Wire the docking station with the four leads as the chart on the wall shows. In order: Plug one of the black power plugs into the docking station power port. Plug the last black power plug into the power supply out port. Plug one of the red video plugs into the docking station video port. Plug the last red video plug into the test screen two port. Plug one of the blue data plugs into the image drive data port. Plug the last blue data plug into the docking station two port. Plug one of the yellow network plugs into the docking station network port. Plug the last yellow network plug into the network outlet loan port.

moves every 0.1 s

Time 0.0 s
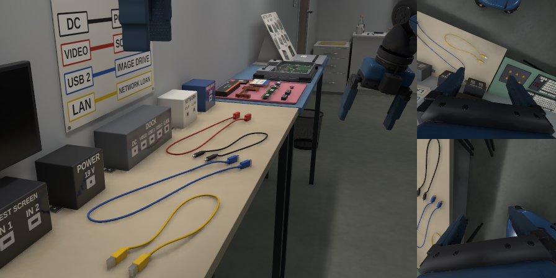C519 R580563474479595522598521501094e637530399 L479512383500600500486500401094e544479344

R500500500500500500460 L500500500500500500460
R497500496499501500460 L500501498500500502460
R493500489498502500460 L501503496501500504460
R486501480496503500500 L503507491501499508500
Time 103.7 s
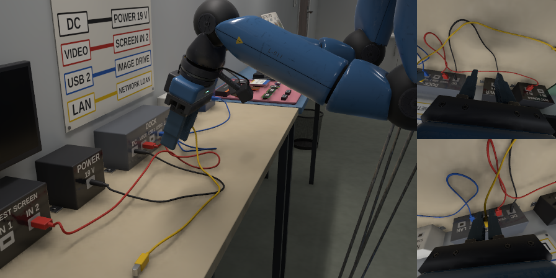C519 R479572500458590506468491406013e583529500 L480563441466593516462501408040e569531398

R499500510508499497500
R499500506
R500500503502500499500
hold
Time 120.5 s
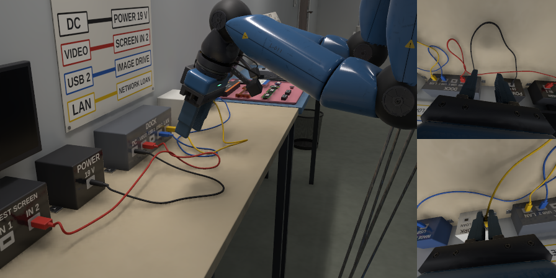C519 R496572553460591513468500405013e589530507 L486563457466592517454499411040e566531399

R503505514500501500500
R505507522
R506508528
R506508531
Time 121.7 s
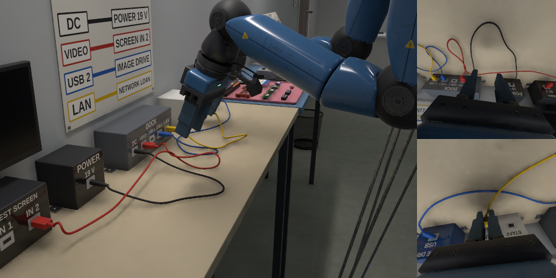C519 R496586573461591514467500406013e582527516 L486563457466592517454499411040e566531399

R493502502
R493501502
R493500503
R493499503
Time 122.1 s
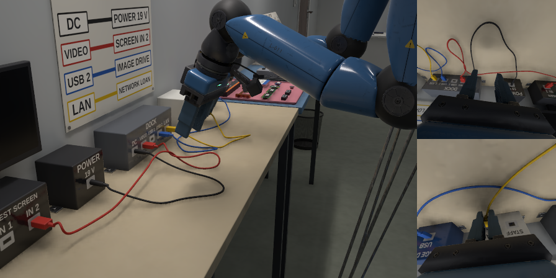C519 R493587574461591514467500406013e580526518 L486563457465592517454499411040e566531399

R493499503500500501500
R491500504
R490500504
R490500504
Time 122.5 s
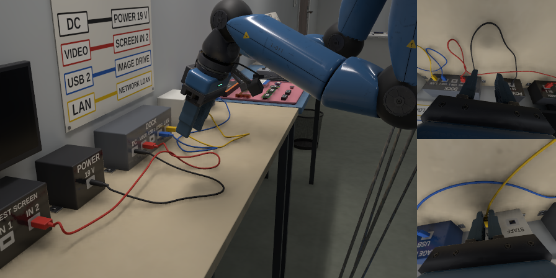C519 R491586575461591513467499406013e578526519 L486563457465592517454499411040e566531399

R489500504
R491500504
hold
R495500502
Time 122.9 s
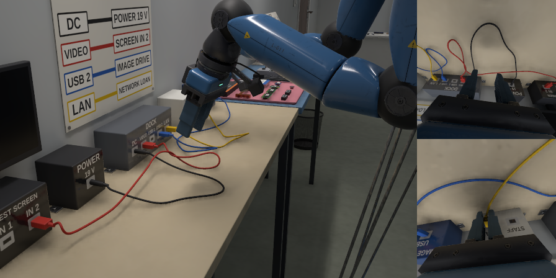C519 R491586575461591513467500406013e576525520 L486563457465592517454499411040e566531399

R497500501
R500500500
R501500499
R501500499
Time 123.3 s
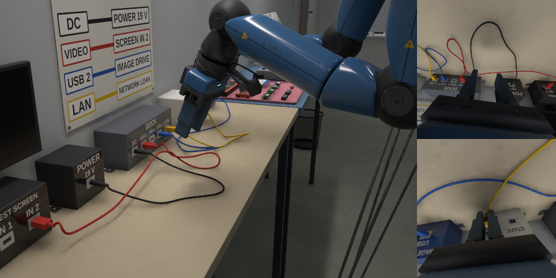C519 R491586575460591514467500406013e577526519 L485563457466592517454499411040e566531399

R501500499
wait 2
R500500499
R500500499500500500512
R500500500
hold
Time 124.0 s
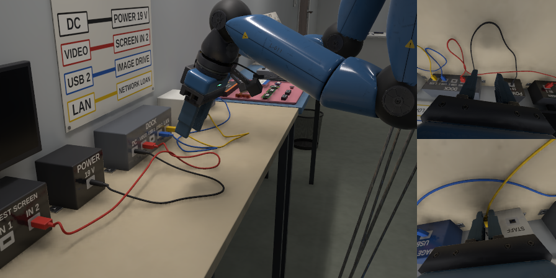C519 R491587575460590514467500406013e578526519 L486563457466592517454499411040e566531399

hold
hold
hold
R500498500
R502492499
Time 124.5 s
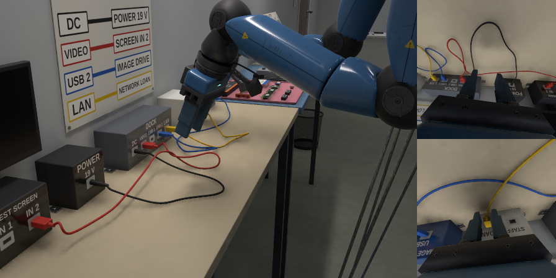C519 R491586575460591514467500406025e578526519 L486563457466592517454499411040e566531399

R504484498
R505475498
R506470498
R506474498
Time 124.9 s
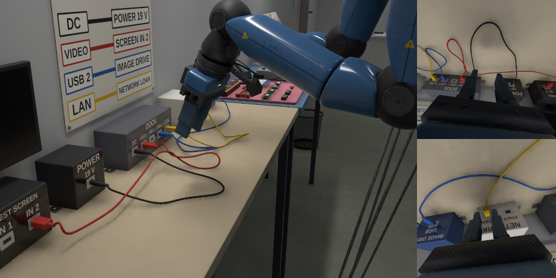C519 R493576574460590514467500406025e580527518 L486563457466592517454499411040e566531399

R504482499
R502491500
R500497500
hold
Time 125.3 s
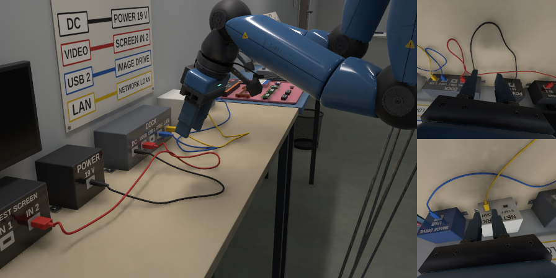C519 R494571574460591514467500406025e580527517 L486563457466592517454499411040e566531399

hold
hold
R506496498
R513492496
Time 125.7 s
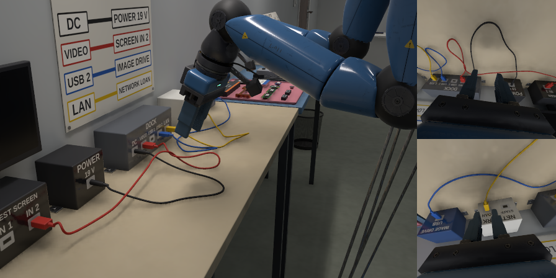C519 R495570574460591514467500406025e581527517 L486563457466592517454499411040e566531399

R521487493
R528484490
R530483489
R528484489
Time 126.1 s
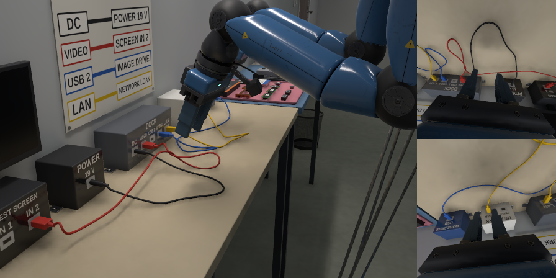C519 R507563570460590514467500406025e589529512 L486563457466592517454499411040e566531399

R521487492
R513492495
R506496498
hold
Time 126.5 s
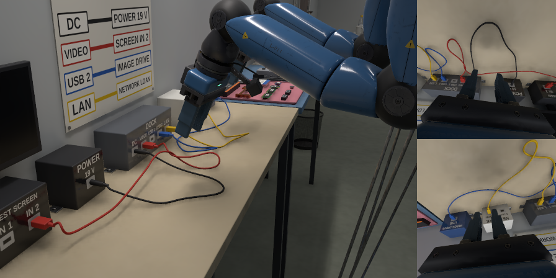C519 R513560568460590514467500406025e593530508 L486563457466592517454499411040e566531399

hold
R500500500
hold
hold
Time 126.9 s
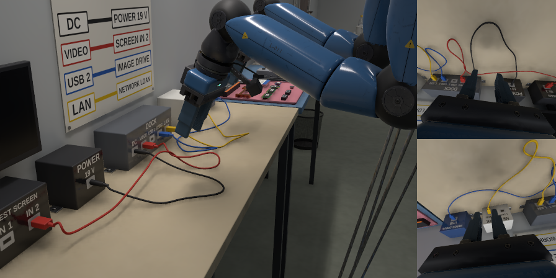C519 R512560568460591514467500406025e593530508 L486563457466592517454499411040e566531399

hold
hold
hold
hold
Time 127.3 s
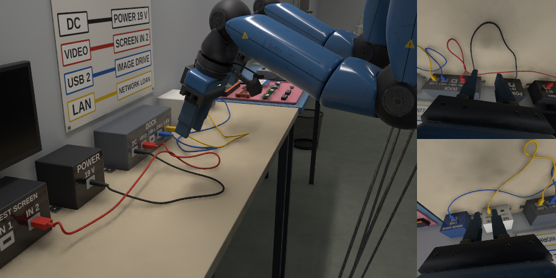C519 R512560568460591514467500406025e593530508 L486563457466592517454499411040e566531399

done
